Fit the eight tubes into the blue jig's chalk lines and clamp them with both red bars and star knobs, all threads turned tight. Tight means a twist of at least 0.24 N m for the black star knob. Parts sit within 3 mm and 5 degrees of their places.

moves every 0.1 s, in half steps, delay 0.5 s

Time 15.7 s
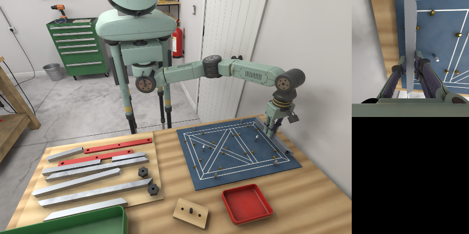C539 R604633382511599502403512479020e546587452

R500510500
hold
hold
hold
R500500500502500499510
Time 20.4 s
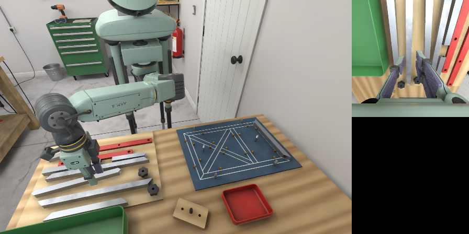C539 R433619319500600501478500598027e495577383

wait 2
R502528499
R501558497
R501572497
R502568499
R502552499500498500500
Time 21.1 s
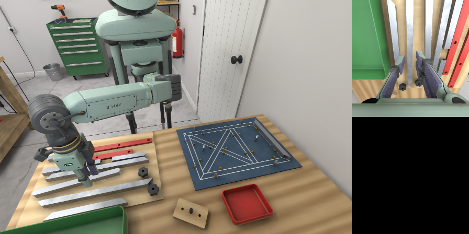C539 R431619318500600500479500598027e492577382

R500542500
R500528500
R501524502
R500516500
R499510498
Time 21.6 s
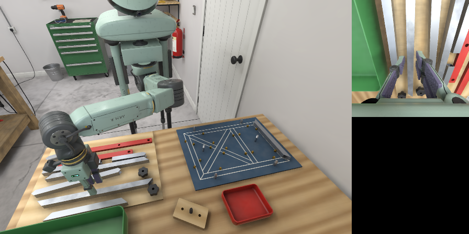C539 R431631318500600500479500598027e495583381

hold
hold
R500498500500500500473
hold
hold
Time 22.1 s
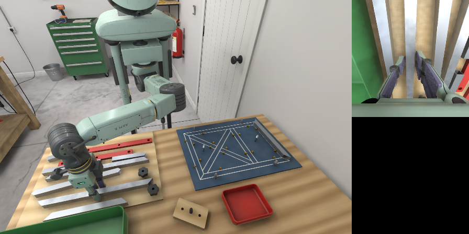C539 R431639318500600500478500598027e496587380

hold
hold
hold
hold
hold
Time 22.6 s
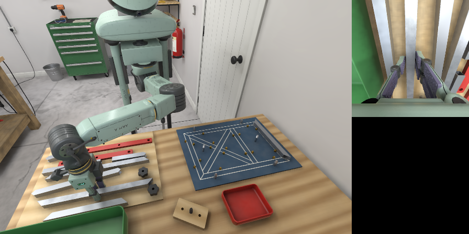C539 R431640318500600500478500598021e496587380

R500500500
hold
hold
R500472500
R504442502
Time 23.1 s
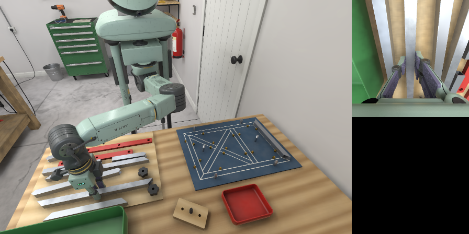C539 R431640318500600500478500598020e496587380

R523414516
R548406533e537464531
R579424552e568472549
R599452565
R610478571
R612492573
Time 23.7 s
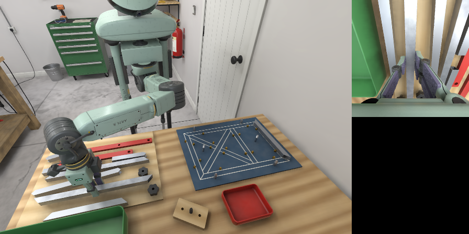C539 R432632318500600500478500598020e496584381

R613500575
R614500576
R612498573
R612498573e563496609
R613500575e555490619
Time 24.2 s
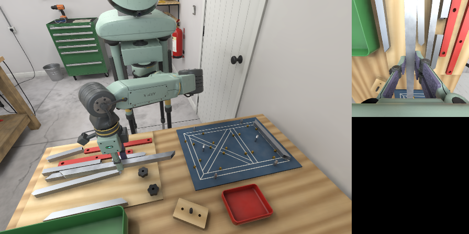C539 R455618333500600499478501598020e514578395

R613500575e547500617
R613500575e541512614
R613500575e525494620
R614498576e516492621
R614498576e511506609
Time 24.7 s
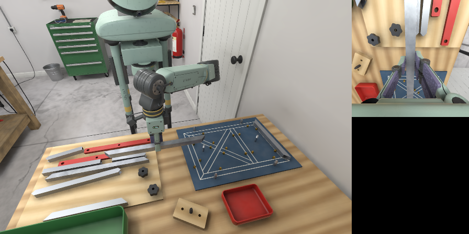C539 R484618353500600499478500598020e535580421

R609498573e501498604
R610500571e493494600
R612500573e491504589
R612506573e486502585
R604518569e482496576
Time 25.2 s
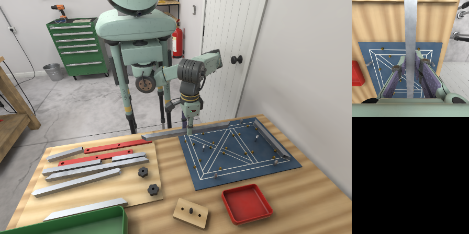C539 R514618373500600500478500598020e543579453

R591530560e487506561
R562540541
R529542519
R508526505
hold
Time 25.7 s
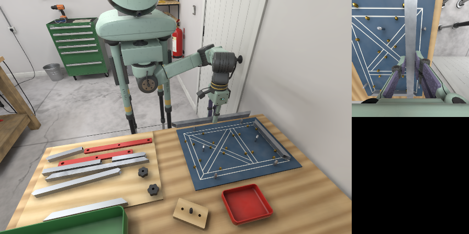C539 R543620392499600500478500598020e542580478

R499498498
hold
hold
hold
hold
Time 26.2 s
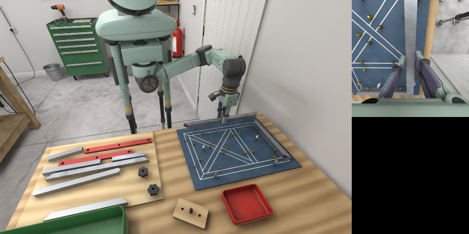C539 R554628400500600500478500598020e541584487

hold
R500510500
R503522501
R503526501
R500520500
R498518501
R500518500
R504518502
R502518503
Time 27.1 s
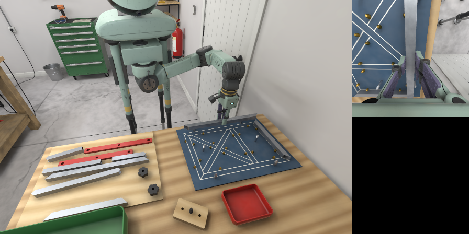C539 R554632400500600500478500598020e541585488

R502516503
R501514502
R501512502
R500510500
hold
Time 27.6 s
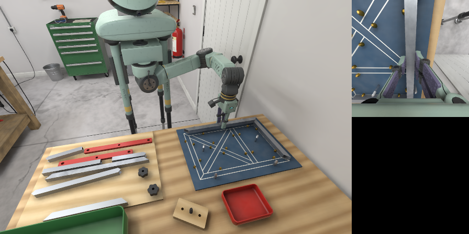C539 R554637400500600500478500598020e541588488

hold
R500502500500500500510
R500502500500500500507
hold
hold
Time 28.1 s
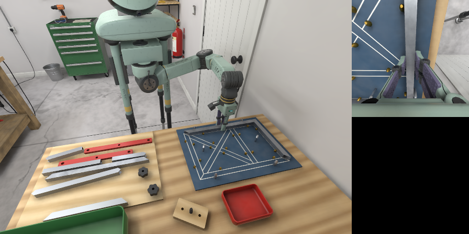C539 R555641400500600500478500598020e542590489

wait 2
R500472500
R497444499500500500486
R478420492
R457412485
R428426473
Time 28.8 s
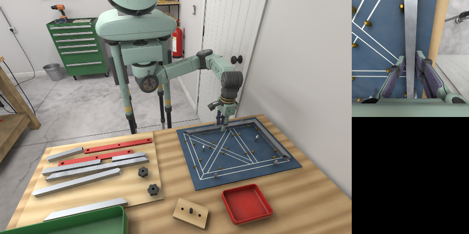C539 R554641400500600500478500598027e542590489

R401448464
R386476460
R380490458
R377498458e497466444
R379500457e498470437
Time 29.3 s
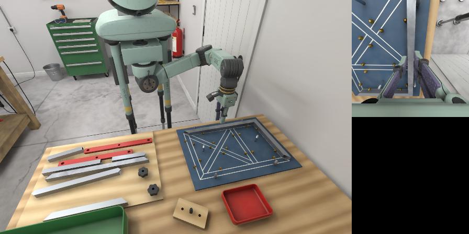C539 R550626399500600500478500598013e540583487

R379500457e507496419
R382500457e506498410
R377502458e498494401
R380502458e494500395
R379500457e487506384
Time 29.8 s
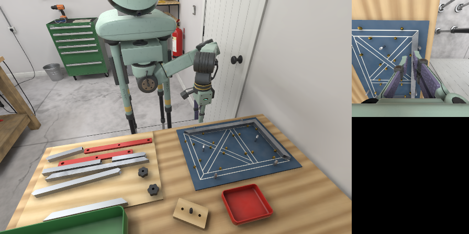C539 R521619388501600500478500598013e540573475

R379500457e479510375
R379502457e464498382
R382502457e456506381
R379500457e446504383
R379500457e434498390
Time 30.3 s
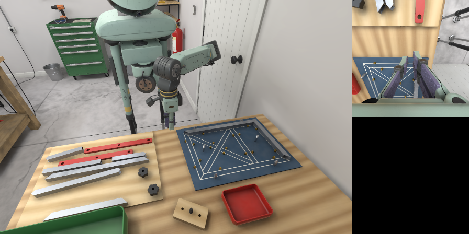C539 R490619377501600500478500598013e540571451

R380500458e425508391
R380500458498502501500e418508398
R382502457e410498413
R382500457
R381500456
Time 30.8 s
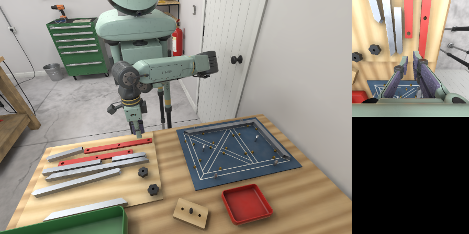C539 R458619366500600501478500598013e530571418

R381504456
R390510459
R401516464
R428524473
R458528482
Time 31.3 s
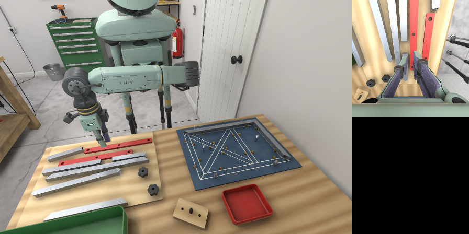C539 R426619355501600501479499598013e506571393

R485520491
R497508495
hold
hold
hold
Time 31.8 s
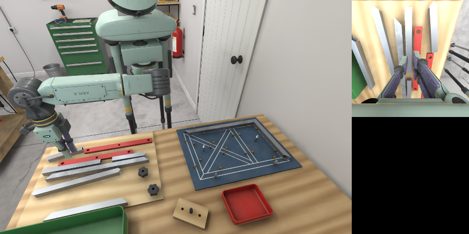C539 R399622345501600501479499598013e481572380

hold
hold
R502516499
R502534499500498500500
R503542498
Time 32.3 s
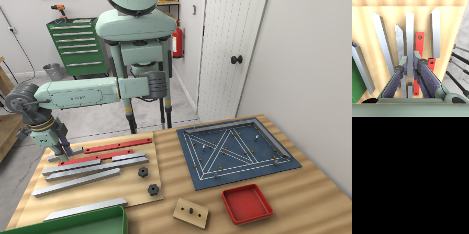C539 R397624344500600500479500598013e479573379

R502540499
R500534500
R500530500
R500520500
R500512500
R499506506
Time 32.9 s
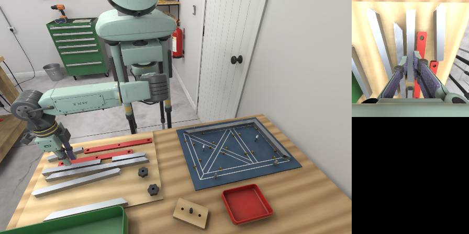C539 R397631343500600500478500598013e480575378

R498506511
R497506514
R497506514
R498502511
R499498506500500500514
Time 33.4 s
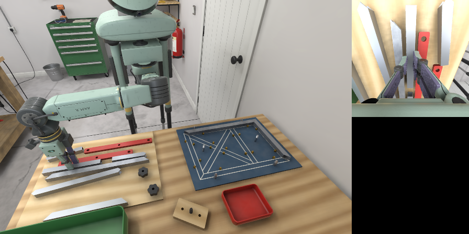C539 R397636344500600500478500598013e481578378

R501494502
R500494500
hold
R499504498
R500510500
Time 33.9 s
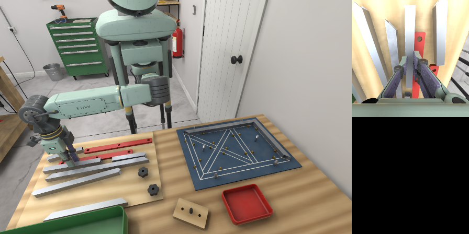C539 R397636346500600500478500598013e481577378

R500514500
R500512500
R500510500
hold
hold
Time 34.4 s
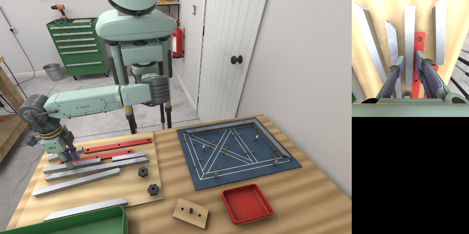C539 R397636346500600500478500598027e481577378

R500500500500500500473
hold
hold
hold
hold
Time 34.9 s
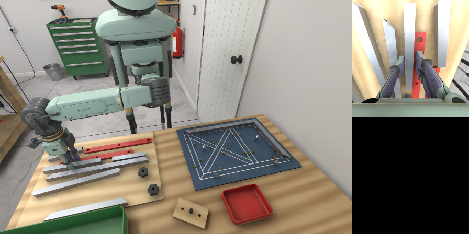C539 R397638346500600500478500598027e482578378

hold
hold
hold
hold
hold
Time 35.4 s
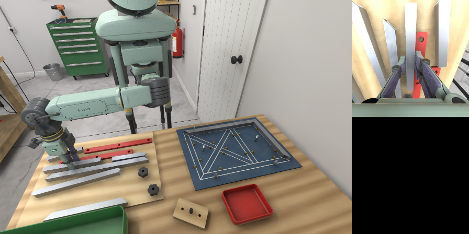C539 R397638346500600499478501598020e482578378

R500474500
R503444501
R524418504500498500500
R549410509500496500500e536480519
R581426512500488500500e566498524
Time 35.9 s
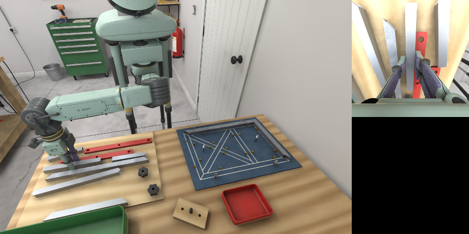C539 R397638346500600499478501598020e482578378

R610452515502480499500
R623478518502476499500
R627490520502474499500
R627498520502470499500
R628500517502468499500
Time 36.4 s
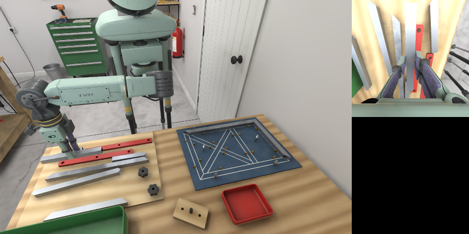C539 R403621348499600499476501597020e485573381

R631500518502464499500
R629500519502462499500
R625500520502462499500
R625500520502462499500
R627500520500462500500
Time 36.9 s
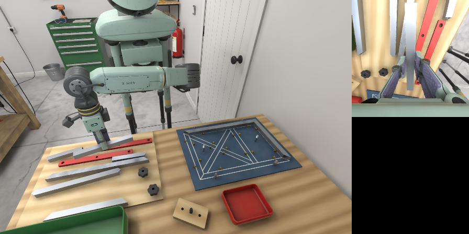C539 R435617352500600500454500589020e510573395

R627500520499460498500e545496595
R625498520501460497500
R623498518502460499500
R625500517500460500500
R626500518500460500500
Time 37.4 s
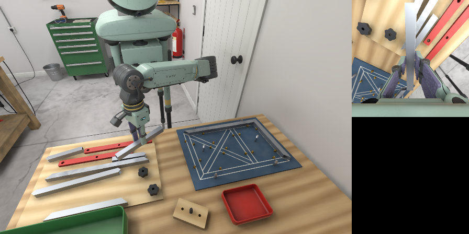C539 R469617358500600500427500568020e530575417

R626498521501462497500
R627498520501462497500
R626500518499464498500
R623500518500466500500
R623500518500466500500
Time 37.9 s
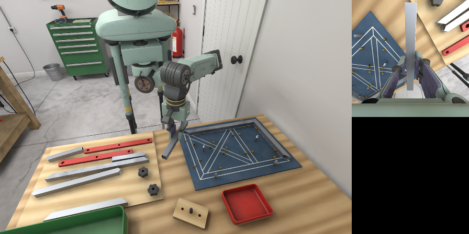C539 R502617363499600500407499537020e540576440

R623500518501468497500
R623504518501472497500
R626508518499474498500
R615524516499478498500
R597536514499484498500
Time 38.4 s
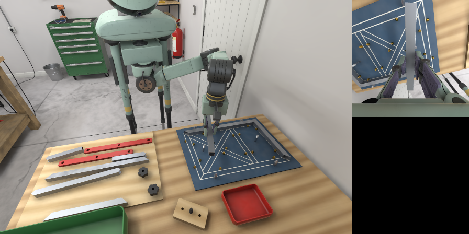C539 R536617368499600500400499504020e543578455

R561544506501492497500
R524542501
R503526498
R499508498
hold
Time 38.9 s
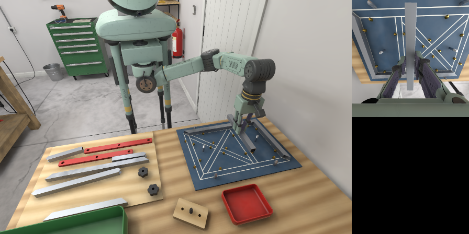C539 R567621373499600500402499480020e544581458

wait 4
R501514502
R501530502
R501534502
R500524500
R498518501
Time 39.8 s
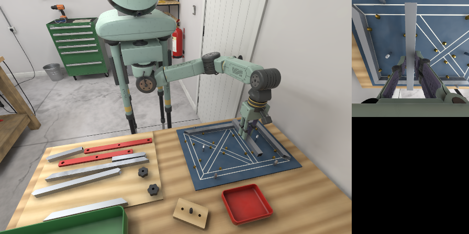C539 R573628374500600500402500479020e545585458

R498518504
R499518503
R501516502
R500512500
R500508500
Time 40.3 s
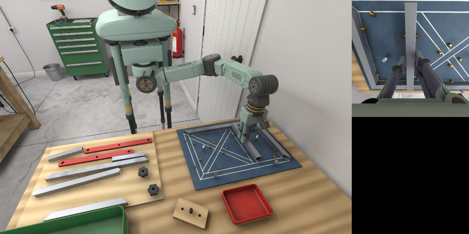C539 R573634374500600500402500479020e546588459

R500504500
hold
hold
R500502500500498500510
R500502500500498500507
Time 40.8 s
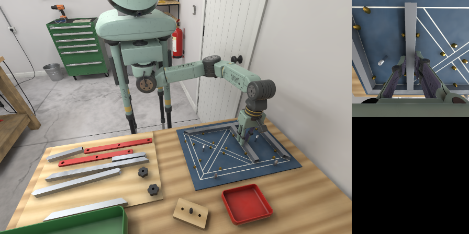C539 R573639375500600500402500479020e546590460

hold
hold
hold
hold
R498472501
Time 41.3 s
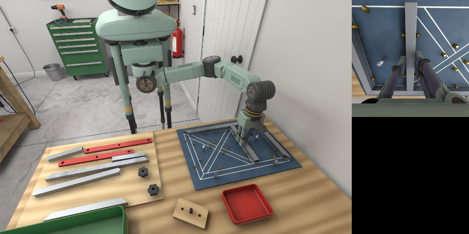C539 R573639375500600500403500478024e547590460

R494444499
R477420494500504500500
R453418490500506500500
R420432483500514500500
R395456477500522500500
R380478473501528502500
R378492474501532502500
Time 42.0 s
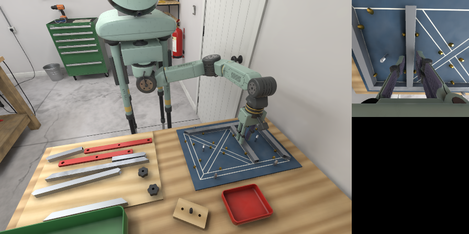C539 R572634375500600500403500478027e546587460

R377498475501536502500
R377500475501538502500
R378500474500540500500
R377502472499542503500
R378502474499542503500
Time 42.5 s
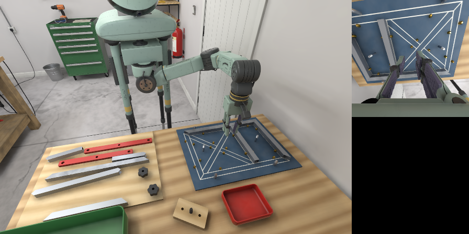C539 R550619370501600500400501493027e543579457

R374500472501546502500
R378500474500546500500
R377500472500546500500e477502420
R376500473499546503500
R378500474499544503500
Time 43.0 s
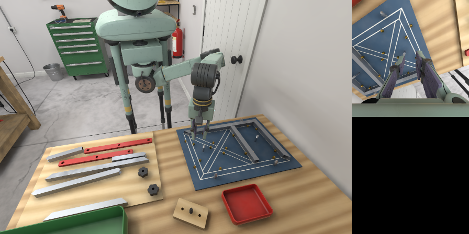C539 R518618363501600500404501528027e542577448

R376500473501544502500
R377500472500542500500
R376500473498542501500
R376500473498540501500
R376500473499536503500
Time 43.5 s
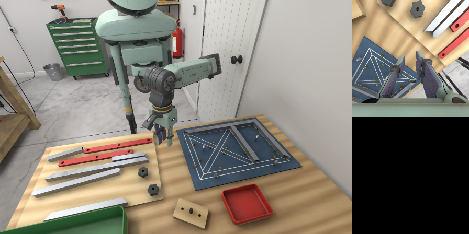C539 R485619356501600500423500564027e536577427

R378500474501532502500
R384500475500528500500
R398500478498524501500
R420500483498516501500
R444500486498510501500
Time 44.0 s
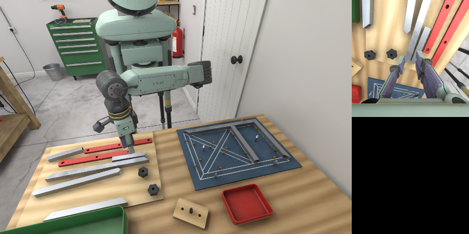C539 R453618348501600500454500589027e521575404

R472500494
R492500498
hold
hold
hold
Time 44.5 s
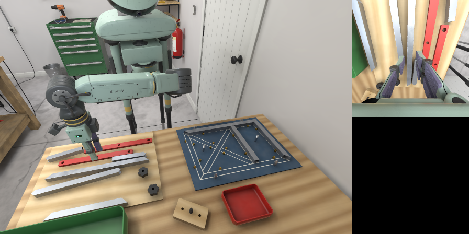C539 R424619342501600501476499597027e500574387

hold
hold
R501528502
R501556502
R500570500
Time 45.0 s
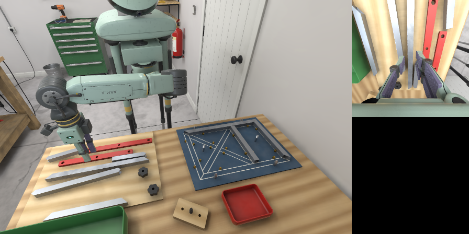C539 R421619341500600500478500597027e497574386

R500566500
R500554500
R501542502
R500530500
R500524500
R500516500
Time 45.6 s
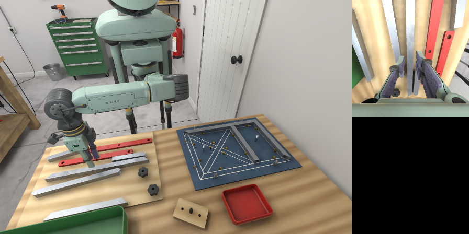C539 R421630342500600500478500597027e499578385

R500508500
hold
hold
R500500500500502500473
hold
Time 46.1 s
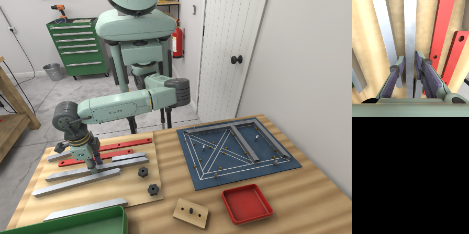C539 R421639342500600500478500597027e501583384

R500500500500500500500
hold
hold
hold
hold
hold
